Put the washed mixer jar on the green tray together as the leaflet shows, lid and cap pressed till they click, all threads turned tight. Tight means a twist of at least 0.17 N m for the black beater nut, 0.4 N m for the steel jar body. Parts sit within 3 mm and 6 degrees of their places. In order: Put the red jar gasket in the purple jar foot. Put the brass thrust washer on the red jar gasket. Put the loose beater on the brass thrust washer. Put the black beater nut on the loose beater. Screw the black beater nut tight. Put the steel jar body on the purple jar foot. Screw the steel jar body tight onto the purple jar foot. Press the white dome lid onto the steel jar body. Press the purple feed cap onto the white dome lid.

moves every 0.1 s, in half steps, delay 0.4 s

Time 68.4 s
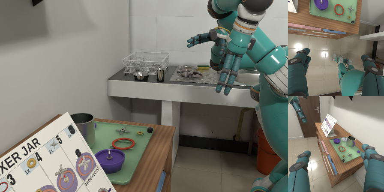C518 R564542536436536432424480562126t500425646i512574647m488574647e603576627 L558549448479593530520474595126t500575645i512426647m488426647e568500506

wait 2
L500500498498500500500
L503500495496500499500
L504500491495498497500e488510499
L505502487493498496500e482516498
L506502483491498496500e482518498
L511502480487498493500e480522498
L514500476486498491500e476526499
L514498474484498490500e472530498
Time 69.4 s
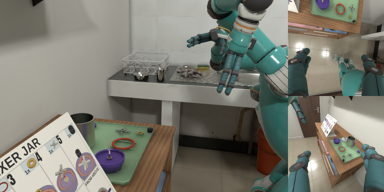C518 R564542536436536432424480562126t500425646i512574647m488574647e603576627 L558549447480594527519477595126t500575645i512426647m488426647e567501506

L514496473480496489500e470534497
L517494471478496487500e468538495
L521492470477498485500e466544494
L524488468475498484500e463550490
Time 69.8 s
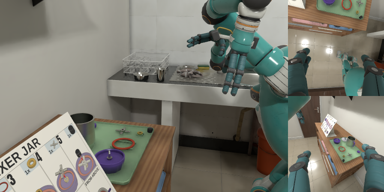C518 R564542536436536432424480562126t500425646i512574647m488574647e603576627 L560549442484597518517484597126t500575645i512426647m488426647e562506506

L525484471473498482500e463554490
L527480473470496479500e463560490
L528474476468496476500e466562488
L527468479469498473500e468562480
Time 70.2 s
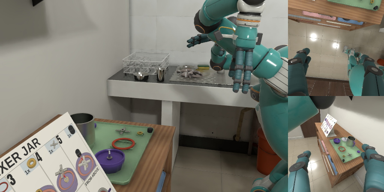C518 R564542536436536432424480562126t500425646i512574647m488574647e603576627 L565548435493600502514499599126t500575645i512426647m488426647e555514505

L526464483468498470500e466572476
L525460489466498468500e469576473
L521454499467498464500e472580471
L519450506466496461500e477580466
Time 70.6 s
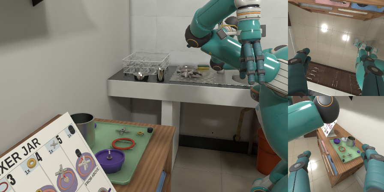C518 R564542536436536432424480562126t500425646i512574647m488574647e603576627 L572543428511597477513522597126t500575645i512426647m488426647e546530501

L513450515464496459500e481586465
L507446524465494457500e486584460
L500450535465494455500e490588453
L492452543465492453500e495586448
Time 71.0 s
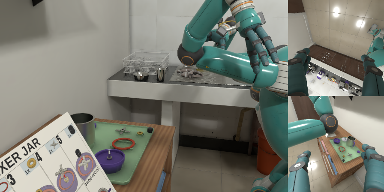C518 R564542536436536432424480562126t500425646i512574647m488574647e603576627 L577534426532585457518539590126t500575645i512426647m488426647e541543496

L484456554464490451500e502586447
L476462562464488449500e508584444
L470470569464486449500e516582436
L469478567462482452500e522572423
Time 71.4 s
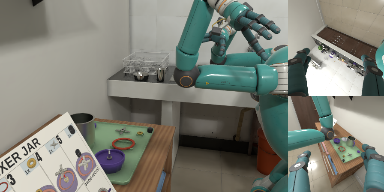C518 R564542536436536432424480562126t500425646i512574647m488574647e603576627 L580522431557556439531554578126t500575645i512426647m488426647e538561488

L472484561454480459500e527560406
L475486558446478465500e533546391
L477486556442478468500e539526384
L472490559437478469500e543512381
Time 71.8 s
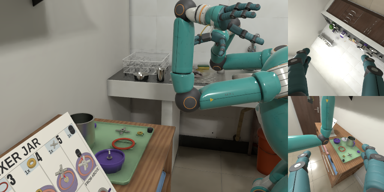C518 R564542536436536432424480562126t500425646i512574647m488574647e603576627 L574511446577506436548560564126t500575645i512426647m488426647e541584471

L467500564435480469500e548496386
L459512571436482465500e553484393
L455526574437482463500e553470401
L449542581433484460500e553464410
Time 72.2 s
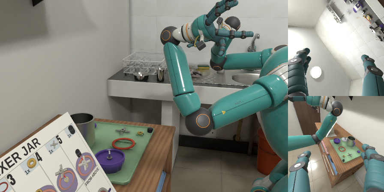C518 R564542536436536432424480562126t500425646i512574647m488574647e603576627 L569507458582467453555567549126t500575645i512426647m488426647e546590453

L437550597427484453500e550458425
L434548612428484447500
L439540613438486449500
L449534609447488455500e507488489
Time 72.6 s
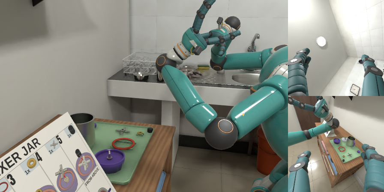C518 R564542536436536432424480562126t500425646i512574647m488574647e603576627 L560509474572431491569569523126t500575645i512426647m488426647e558587429

L457534599453488461500e503498497
L463542590457488466500e503500497
L468548585456490468500e500494498
L472558580456490468500e500494498
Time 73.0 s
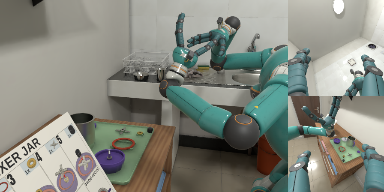C518 R564542536436536432424480562126t500425646i512574647m488574647e603576627 L544519502537417542591541501126t500575645i512426647m488426647e566579417

L476562570458490470500e500494498
L482570563459490472500e500494498
L486574554459492474500e500494498
L489576547460492477500
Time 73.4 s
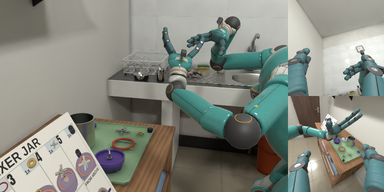C518 R564542536436536432424480562126t500425646i512574647m488574647e603576627 L534530522511429570599514499126t500575645i512426647m488426647e566579417

L494578538462492477500
L499576531464494479500
L503576525465494482500
L504570519467494484500
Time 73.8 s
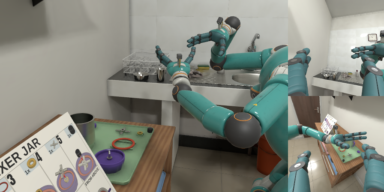C518 R564542536436536432424480562126t500425646i512574647m488574647e603576627 L530544535494451587600496504126t500575645i512426647m488426647e566579416

L508566512468496489500
L511558507469496493500
L513552505470496495500
L514546501471498500500
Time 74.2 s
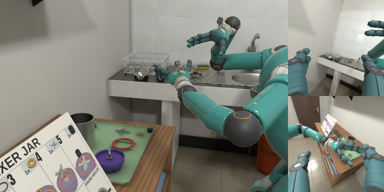C518 R564542536436536432424480562126t500425646i512574647m488574647e603576627 L529562542483478596597482513126t500575645i512426647m488426647e566578416

L513538497474498504500
L513530497476498507500
L511524496480500506500
L510518494482502506500
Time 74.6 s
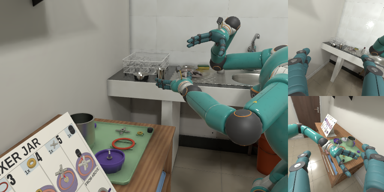C518 R564542536436536432424480562126t500425646i512574647m488574647e603576627 L531576544478502598595479521126t500575645i512426647m488426647e566576416

L508514494486500507500
L507512495489500504500
L505508497493500503500
hold
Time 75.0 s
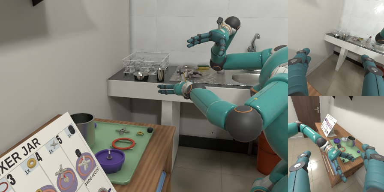C518 R564542536436536432424480562126t500425646i512574647m488574647e603576627 L533584544477518596596487526126t500575645i512426647m488426647e566573415

L500502500
hold
hold
hold
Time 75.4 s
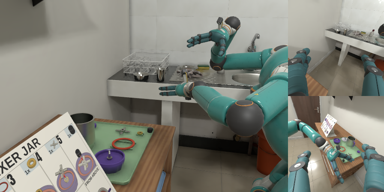C518 R564542536436536432424480562126t500425646i512574647m488574647e603576627 L535587543476525594596493527126t500575645i512426647m488426647e566569415

B503501506
B508504516
B515508528
B521511540
B526514551
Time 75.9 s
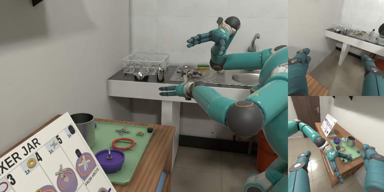C518 R564542536436536432424480561126t500425646i512574647m488574647e603576627 L534587543476525594596493527126t500575645i512426647m488426647e566570415

B530516560
B534519567
B536520571
B538521574
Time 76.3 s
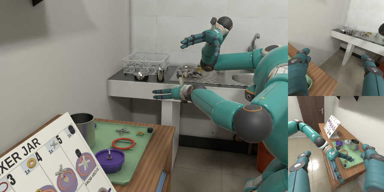C518 R555542526443536426418480554126t500425646i512574647m488574647e588576622 L525587530467525591593493536126t500575645i512426647m488426647e568570408

B538522576
B537522576
B536521572
B534519567
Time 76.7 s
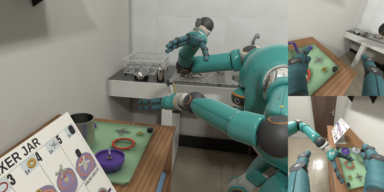C518 R537542499462536415408480533126t500425646i512574647m488574647e544576597 L507587495446525580582493557126t500575645i512426647m488426647e579570385

B530516560
B526514552
B521511542
B516508531
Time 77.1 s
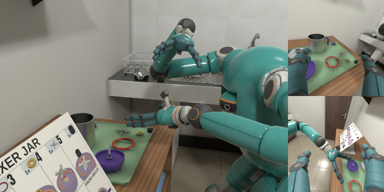C518 R527542470482536409403480512126t500425646i512574647m488574647e512576567 L498587459430525567567493574126t500575645i512426647m488426647e593570368

B509505518
hold
hold
hold
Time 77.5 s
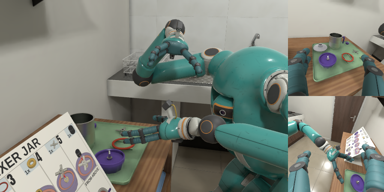C518 R524542453493536407402480499126t500425646i512574647m488574647e498576550 L497587439422525557558493581126t500575645i512426647m488426647e601570361

hold
hold
hold
hold
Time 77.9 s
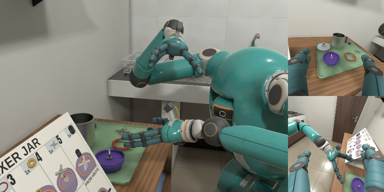C518 R524542450495536407402480497126t500425646i512574647m488574647e495576545 L498587436421525556556493583126t500575645i512426647m488426647e604570359

hold
E490500
E466500
E433500
E402500
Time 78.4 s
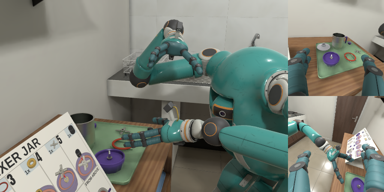C518 R524542450495536407402480498126t500425646i512574647m488574647e495576545 L498587436421525556556493583126t500575645i512426647m488426647e604570359

E382500
E378500
E393500
E422500
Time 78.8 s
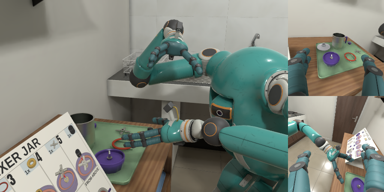C518 R524542450495536407402480498126t500425646i512574647m488574647e495576545 L497587436421525556556493583126t500575645i512426647m488426647e604570359

hold
hold
hold
hold
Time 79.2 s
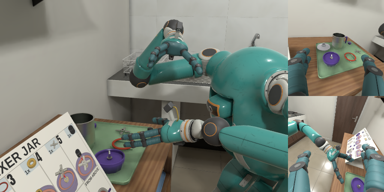C518 R524542450495536407402480498126t500425646i512574647m488574647e495576545 L497587436421525556556493583126t500575645i512426647m488426647e604570359

hold
hold
hold
R490520497484500512500t500507500i500493500m500493500 L488516502t500495500i500505500m500505500
